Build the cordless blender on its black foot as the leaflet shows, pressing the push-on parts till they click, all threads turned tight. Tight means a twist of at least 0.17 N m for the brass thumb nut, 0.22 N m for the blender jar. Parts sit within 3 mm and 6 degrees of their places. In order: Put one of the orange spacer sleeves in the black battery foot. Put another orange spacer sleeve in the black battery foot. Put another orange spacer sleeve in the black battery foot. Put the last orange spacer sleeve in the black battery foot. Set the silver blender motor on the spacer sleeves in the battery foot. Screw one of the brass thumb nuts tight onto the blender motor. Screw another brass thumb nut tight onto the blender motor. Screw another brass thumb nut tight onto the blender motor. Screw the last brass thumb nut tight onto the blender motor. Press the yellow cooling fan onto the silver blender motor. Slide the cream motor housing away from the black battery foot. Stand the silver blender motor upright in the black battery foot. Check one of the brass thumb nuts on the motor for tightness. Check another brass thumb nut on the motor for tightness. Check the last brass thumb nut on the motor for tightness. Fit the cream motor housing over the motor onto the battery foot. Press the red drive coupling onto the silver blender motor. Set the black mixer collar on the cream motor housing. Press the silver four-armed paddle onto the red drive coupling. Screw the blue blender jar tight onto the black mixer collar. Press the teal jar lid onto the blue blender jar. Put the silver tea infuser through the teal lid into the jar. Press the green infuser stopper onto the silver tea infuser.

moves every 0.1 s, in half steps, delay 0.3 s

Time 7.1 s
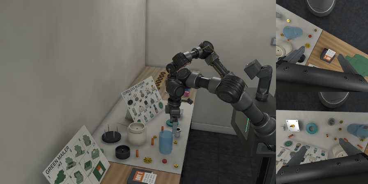C525 R557708677500600500500500400110e613631705 L547694557500600500500500400110e603625525

hold
R500494500 L500496500
R500484500e500484500 L500484500e500484500
R500466500e500466500 L500466500e500466500
R502450500e500452500 L500448500e502452500
R502440500e503446497 L502440499e505448505
R500442500e503448497 L502444500e503450505
R500452500e500452498 L500452500e500454502
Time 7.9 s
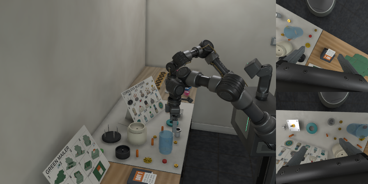C525 R557705677500600500500500400110e613628705 L547691557500600500500500400110e603622525

R500456500e498456501 L500456500e498454500
R500456500e500454502 L498454500e500452500
R500452500e500452500 L500452500e500452500
R502454499e500454500 L502454500e500454500
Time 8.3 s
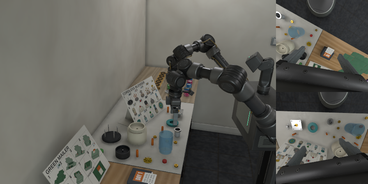C525 R557694677500600500500500400110e614618705 L547681558500600500500500400110e604612526

R502462499e497458503 L502462500e497458493
R500478500e497472505 L500478498e496470491
hold
hold
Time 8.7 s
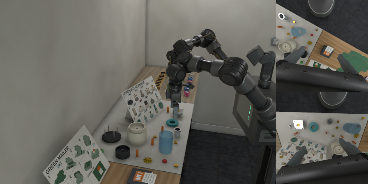C525 R557685677500600500500500400110e614609705 L547672558500600500500500400110e604603526

hold
hold
hold
B501500498
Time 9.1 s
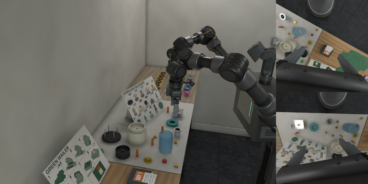C525 R557683677500600500500500400110e613606706 L547669557500600500500500400110e603599525

B505500490
B512500475
L497500503 B520499458
R496504507 L494502509 B526499444
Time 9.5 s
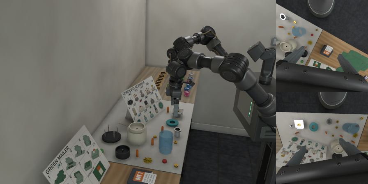C525 R557683677500600500500500400110e613606706 L547669557500600500500500400110e603599525

B531498435
R501502506 B534498429
B536498426
L502498500 B535498428
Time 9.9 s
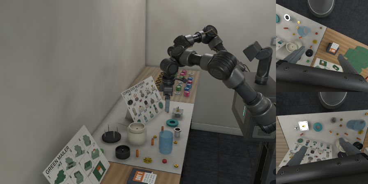C525 R560682690500600500489500401110e618606713 L536669573500600500489500401110e589599535

B533498431
B528498440
B522499453
L503498495 B515499469
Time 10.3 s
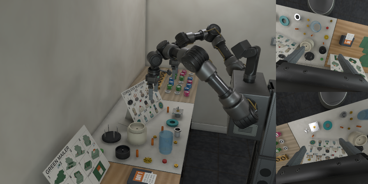C525 R568683716500600500469500405110e630606726 L521669606500600500469500405110e564599558

R502496492 B507499485
L501498488
R498496491
hold
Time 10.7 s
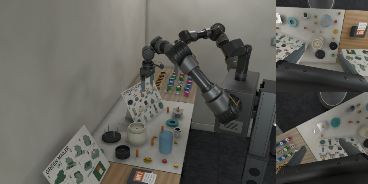C525 R577683734500600499456499410110e640606734 L514669631500600499456500410110e551599577

hold
hold
hold
hold
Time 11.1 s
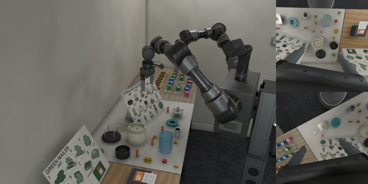C525 R577682732500600500455500411110e640606734 L514669630500600500455500411110e550599577

hold
L504514499500502500460 B500500500
L508534500500504500460
L510566500500504500460
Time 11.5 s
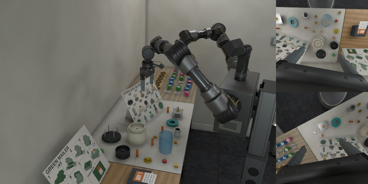C525 R577683733500600500455500411110e640606734 L514669631500600500455500411110e550599577

L511592498500506500460
L513612497500508500462e447550479
L515620497500508500500e450554486
L516624500500508500500e445568491
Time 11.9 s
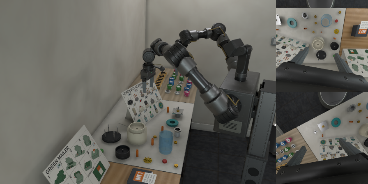C525 R577683733500600500455500411110e640606734 L515675631500600500454500411079e547602575

L516626500500508500500e441582496
L516626500500508500500e446584502
L515626497502508500500e457578506
L515624499502510500500e459584507
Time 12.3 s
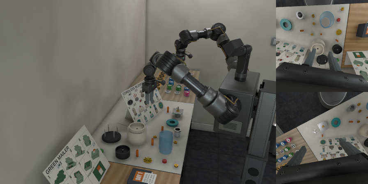C525 R577683733500600500455500411110e640606734 L518700631500600499449499414041e534617572

L515626497500510500500e460596511
L516622500500508500500e466596514
L515618499500508500500e476584515
L513608499e485572519
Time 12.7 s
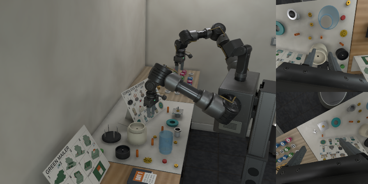C525 R577683733500600500455500411110e640606734 L521722630500600500444500417041e527628573

L511596498500506500500
L508574500
L504556499
L502532500e493538496
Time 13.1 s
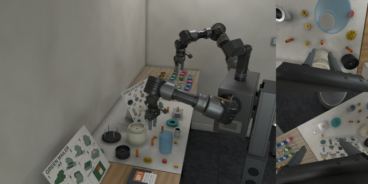C525 R577683733500600500455500411110e640606734 L523745630500600500440500420041e522645577

L500514500e494528492
hold
hold
hold
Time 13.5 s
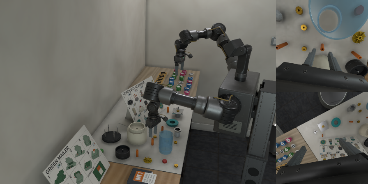C525 R577683733500600500455500411110e640606734 L524756630500600500439500421041e521655579

L500516500
L499534498
L497546497
L496544499
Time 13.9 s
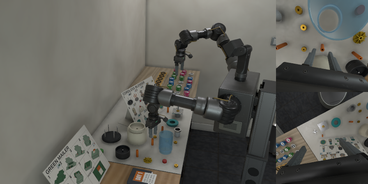C525 R577683733500600500455500411110e640606734 L524757630500600500439500421041e520657578

L500538500
L502530500
L502518500
hold
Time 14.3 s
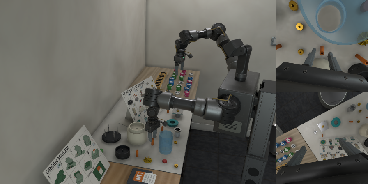C525 R577683733500600500455500411110e640606734 L524765630500600500439500421041e520662579

hold
L499500498500500500460
hold
hold
hold
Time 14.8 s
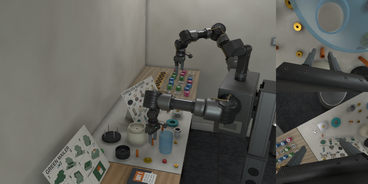C525 R577683733500600500455500411110e640606734 L524768630500600500439500421041e520665579

hold
hold
hold
hold
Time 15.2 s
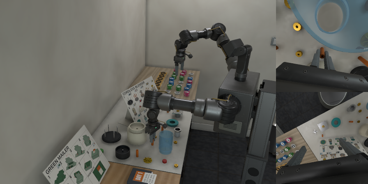C525 R577683733500600500455500411110e640606734 L524768630500600500439500421014e520665579

L499474496
L497448487
L486426464e491438451
L478426437e490436430
L467426412
L464430399
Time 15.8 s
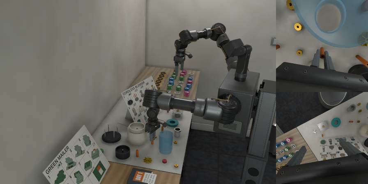C525 R577683733500600500455500411110e640606734 L524764629500600500439500421014e520662577

L463432395
L461434394e506452386
L463436397e514454390
L465438397e521456396
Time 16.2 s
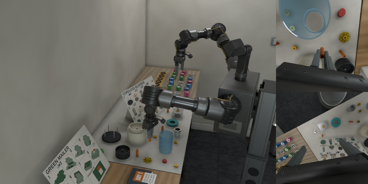C525 R577683733500600500455500411110e640606734 L518750615500600500439500421014e518651561

L467442404
L470448417500500500500
L475460432
L481470450
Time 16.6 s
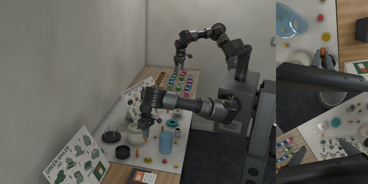C525 R577683733500600500455500411110e640606734 L511737594500600500439500421014e520642540

L490482473
L496492491
hold
hold
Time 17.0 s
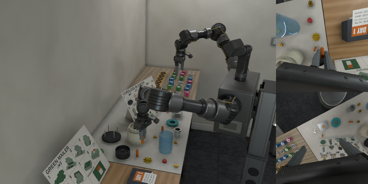C525 R577683733500600500455500411110e640606734 L506729581500600501439501421014e524639526

hold
B501500497
B502500488
B505500474
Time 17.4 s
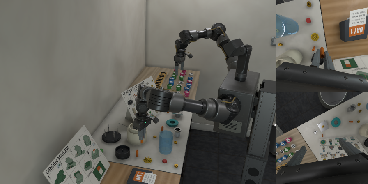C525 R577683733500600500455500411110e640606734 L506728579500600500439500421014e525638525

R501502504 L499500504 B508500460
R503502507 B511500448
L501500506 B512499438
R503500503 L501500504 B514499429
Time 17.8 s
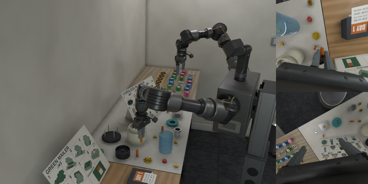C525 R580682735500600500452500412110e643606734 L504728584500600501436500423014e522638530

B515499425
B516499423
B516499421
B515499423
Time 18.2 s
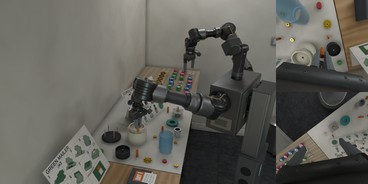C525 R600683750500600500438500422110e662606737 L499728614500600500424500435014e507638557

B514499428
B513499433
B511499443
B509499455
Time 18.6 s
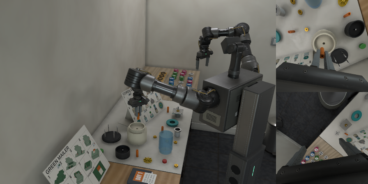C525 R629683762500600500422500437110e687606736 L500728652500600500411500454014e495638594

R499500498 B507499468
R497498497 L497500495 B504500482
R495498497
R495498497 L497498493
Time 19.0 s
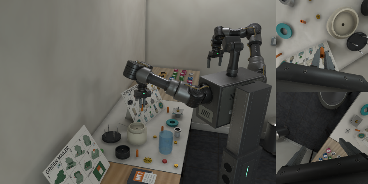C525 R653683767500600500413500451110e705606732 L507728680500600500405500469014e492638624

L499498496
hold
hold
L477504486
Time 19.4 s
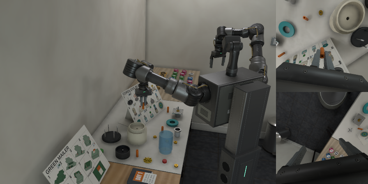C525 R656683767500600500411500454110e707606730 L509728685500600500404500472014e492638629

L449510465
L419514444
L403518434
L392520427e478524421
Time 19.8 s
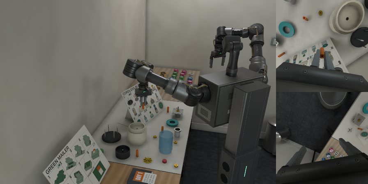C525 R656683767500600500411500454110e707606731 L508728684500600500404500472014e492639628

L388522426e483520424
L388522426e488520431
L392526427
L405532434
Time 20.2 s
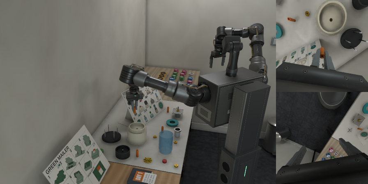C525 R656683767500600500411500454110e707606731 L490732672501600501404501472014e487643614

L422538447
L450538468
L475534486e495528497
L493524496
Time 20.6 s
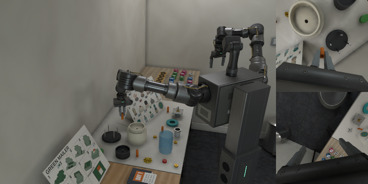C525 R656683767500600500411500454110e707606730 L470737659501600501404501472014e485648603

L500516500
hold
hold
hold
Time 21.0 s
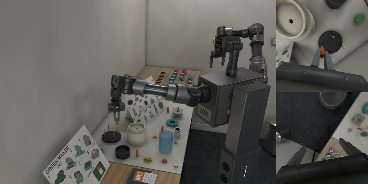C525 R656683767500600500411500454110e707606731 L463743654500600500404500472014e484653601

hold
L500500500
hold
L500504502
L499506506
L498508508
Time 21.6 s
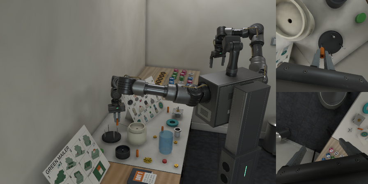C525 R656683767500600500411500454110e707606731 L463744654500600500404500472014e484653601

L499510506
L500512502
L500514500
L500512500
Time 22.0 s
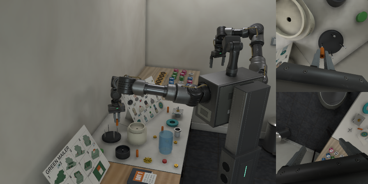C525 R656683767500600500411500454110e707606731 L463745655500600500404500472014e483654602

L500512498
L502512499
L502514500
L500512500
